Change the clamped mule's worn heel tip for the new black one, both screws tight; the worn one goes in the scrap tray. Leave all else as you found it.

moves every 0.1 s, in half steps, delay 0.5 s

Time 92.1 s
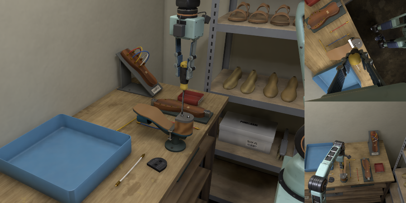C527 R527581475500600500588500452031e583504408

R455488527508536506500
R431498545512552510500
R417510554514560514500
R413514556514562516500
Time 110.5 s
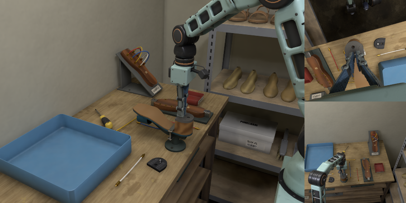C527 R527620475500600500454500411007e571509411

R480486478500470498500
R469490463498458500500
R459498451498448500500
R455508445500440500500
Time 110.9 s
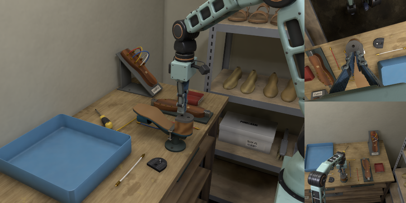C527 R526615475500600500455500411007e572508410

R453514441500438500500
R453520443498440500500
R459538451498440500500
R463560457500442502500
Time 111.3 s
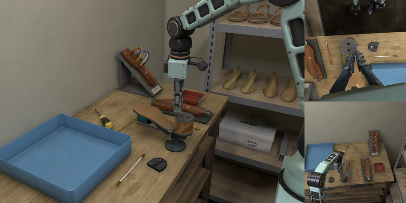C527 R519614466501600500489500401007e573507408

R469580463500446502500
R475592467500448500500
R479590474498452500500e454528517
R482578478498458502500e460526515
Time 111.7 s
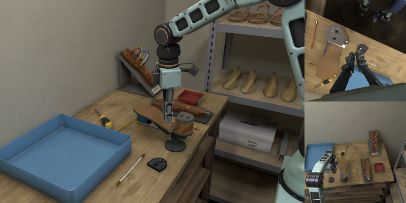C527 R510620455501600500535500406007e570508407

R486554484500472502500e474518513
R492532490500484502500
R498514496500492500500
R500504500
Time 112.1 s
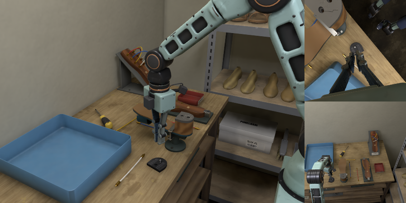C527 R505637449501600500564499423007e561513410

hold
hold
R500510500
R500522498
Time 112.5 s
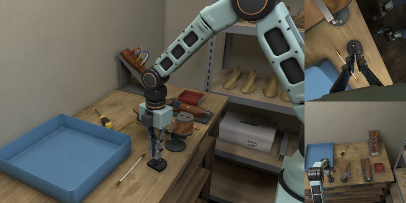C527 R503646446500600500575500434007e557516413

R500528498
R500526498
R500520498
R500516500
R500512500
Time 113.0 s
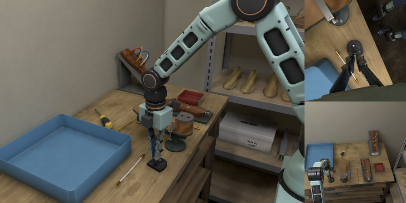C527 R503648446501600500575500434007e556517413

R500508500
R500504500
hold
hold
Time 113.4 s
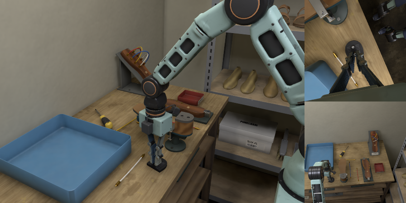C527 R503653446501600500575500434007e554519415

R500500500500500500510
hold
hold
R500502500
R500496500
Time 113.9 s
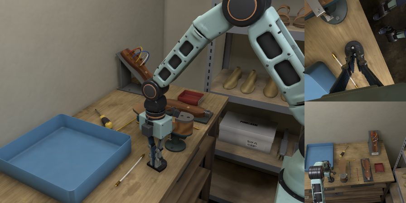C527 R503654446500600500575500434007e553519415

R500484500
R500476502500502502500
R502474502502508502500
R506464506502516504540
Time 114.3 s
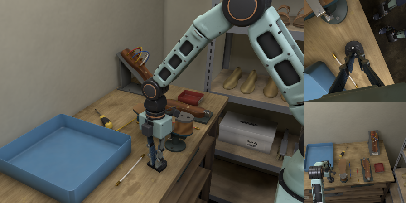C527 R503654446500600500575500434016e553519415

R508446510502524508540
R514426514502532510540
R518412514502540510540
R518408516502544512540
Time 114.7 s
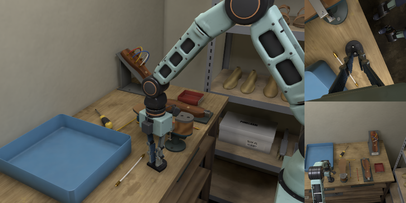C527 R503650446500600500574500433018e556517413

R522412520502546514528
R525424527502546514500
R533442535500548516500
R543464541498552518500
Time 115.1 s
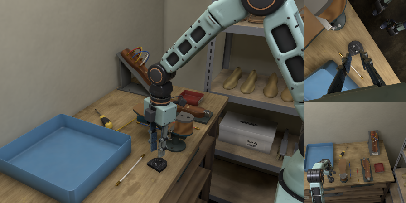C527 R505637448494600503559506419043e567509408

R551482549498554520500
R555490553496556520500
R555494553494554522500
R551496549494550520500
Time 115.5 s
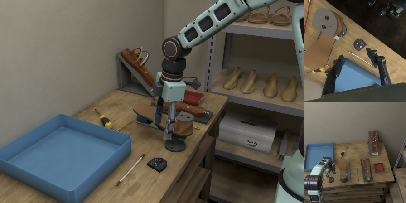C527 R510619453484598508526512404078e581503401

R545496543494542518500
R533498533496532514500
R522500520498520508500
R512498510500510504500
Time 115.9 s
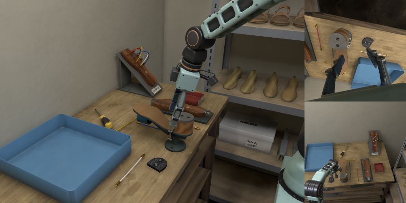C527 R521615464473595513484509402078e589501398

hold
R500500500
hold
hold
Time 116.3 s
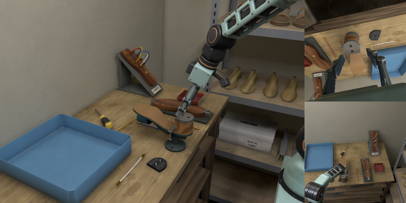C527 R530614472466592518456501410078e593501398

hold
R498514502
R494526504498502500500
R494530504
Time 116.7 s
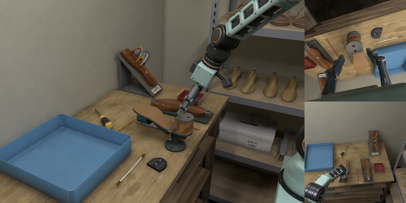C527 R531614473465592519454500411078e593501398

R496526504
R498520500
R500512500
hold
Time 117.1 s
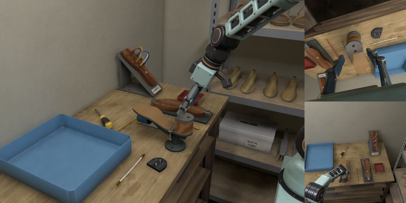C527 R530617474465592518453500412078e591501399

hold
R500500500500500500479
hold
hold
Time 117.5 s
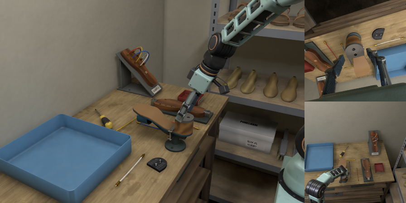C527 R529621474466592518453500412078e588502402

hold
hold
hold
hold
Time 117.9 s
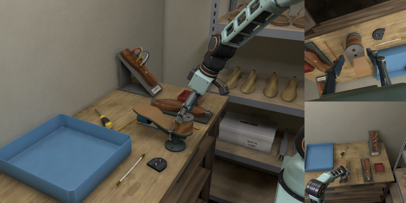C527 R530621474465592518453500412074e588502402

R500500500500500500495
hold
hold
hold
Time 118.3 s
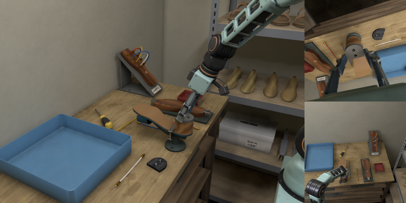C527 R530621474465592518453500412061e588502402

hold
R500494502
R500488504
R502484512500504500500
R505482524500508500500
R509488544500512498500
R513496562500516498500
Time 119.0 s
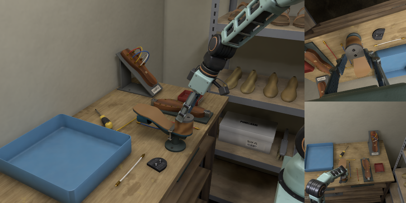C527 R530621474465592518453500412060e589502402

R516508580498522498500
R518518590498524498500
R518524596500524498500
R520526596502524500500
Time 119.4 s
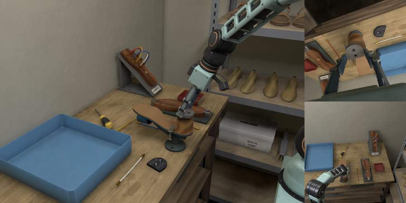C527 R531617479467592520448500414060e588502403

R522526594502524500500
R520524594500524500500e459538557
R518524596500526500500
R518526596502524498500
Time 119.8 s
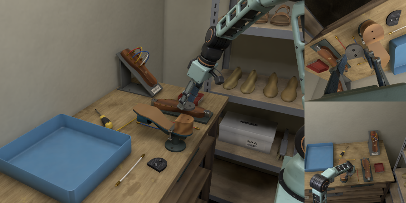C527 R535621501473593524433499426060e580507414

R520526596504524498500
R522524596504524500500
R522524596504526502500
R520526598504526502500
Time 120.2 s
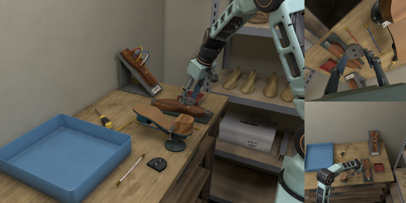C527 R538626519477594527422499437060e571515427

R518526596504524500500
R520524596504524500500
R520524594504524502500
R520524592504522502500
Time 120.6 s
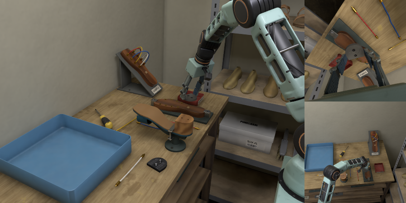C527 R543632540483593532412500453060e565527441

R516520578504520502500
R513516564504516500500
R507508542504510500500
R505506524502506500500
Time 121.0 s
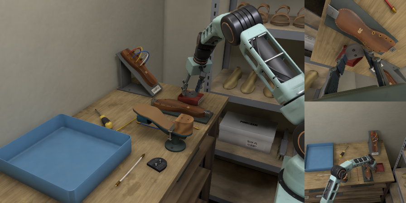C527 R547637561489593535405500470060e563544454

hold
R502500504
hold
R500500500
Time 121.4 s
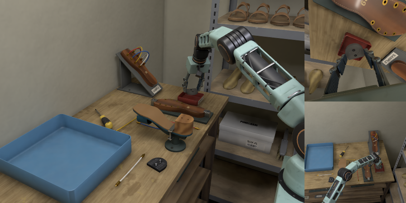C527 R549641576493592538402500481060e565559464

R500502500
R498510504
R498522508
R498536508
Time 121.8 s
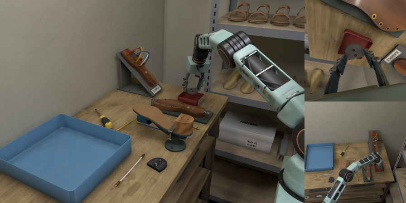C527 R550641577493592538402500482060e566561465

R498542506502500500500
R498538502
R498530500
R500520500
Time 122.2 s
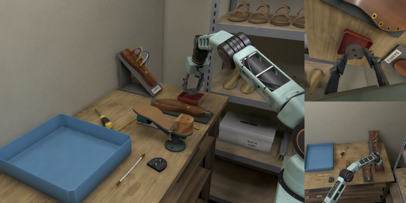C527 R550644578493592538402500482060e566563466

R500512500500500500510
R500504500500500500508
hold
R500500500
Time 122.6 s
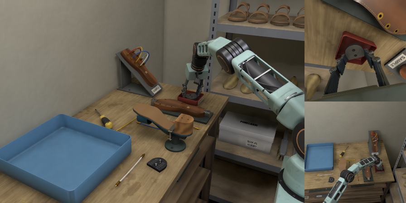C527 R549652578493592539402500482060e566567467

hold
hold
R500494498
R500486498
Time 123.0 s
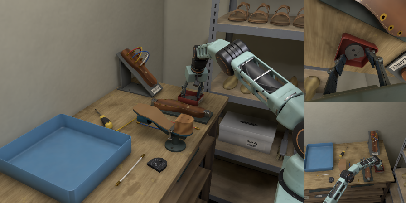C527 R549653578493592539402500482069e566568467

R498470498
R498454498498498500509
R496434492
R496424484498496498500
R489420468498492498500e485442470
R483430452496492498500e479434458
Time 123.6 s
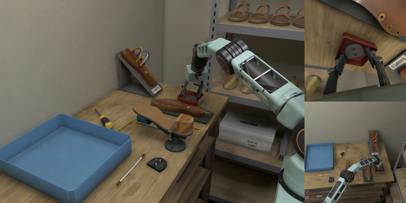C527 R549650578493592539402500482069e566566466

R475446431496490498500
R472464417496488496500
R468476405496488496500
R466482401494488498500
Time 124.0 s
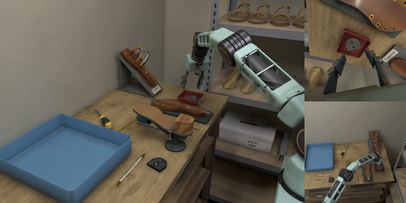C527 R548634574493592537402501479069e565556462

R466484399494488498500
R466484399494488496500
R466484399494488496500
R466484401494488498500
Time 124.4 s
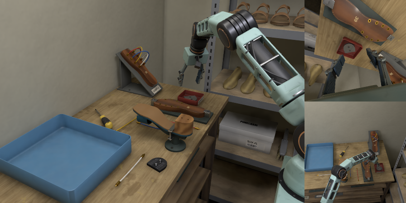C527 R541625554491593534405502469078e560539448

R468484401494488498500e501460432
R466484399494488498500
R464484401496488498500
R466484403496488496500
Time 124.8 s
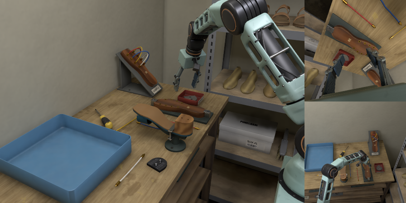C527 R535622535490594531408503462078e559525433

R466484399494486496500
R464484401494486498500
R466484401494488500500
R466484399494488498500
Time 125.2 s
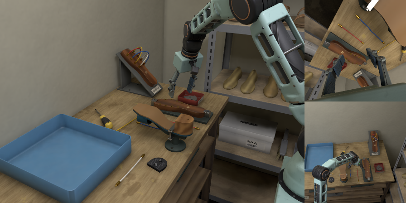C527 R528618513488595528412503453078e561516417

R466484399496488498500
R464486401496488498500
R466486401494488500500
R468492405494486500500
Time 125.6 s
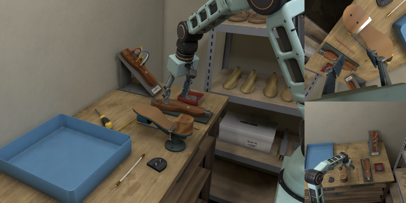C527 R520615491487596524417503445078e566509405

R472510419496488498500
R475532431496490498500
R483560450496490500500
R489582466496490500500
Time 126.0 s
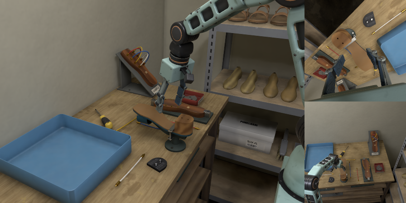C527 R512611467486597520423502436078e574505396

R493596476498492500500
R492600480498492500500e438524511
R496590482498494500500e444526515
R496574486498494502500e456524517
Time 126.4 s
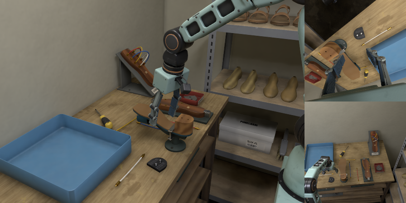C527 R508621453485598517428501430078e575504393

R498552490e472516515
R500530494
R500512498
R498502498500498500500
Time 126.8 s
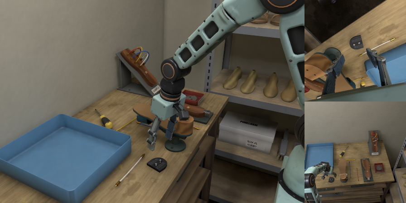C527 R506639449486598515432501427078e562509395

hold
hold
R498512504
R496526508
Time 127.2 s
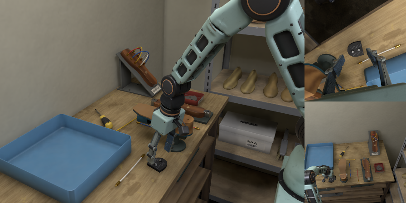C527 R506647448484598514433500426078e558512398

R496534508
R496530506
R498520502
R498512500
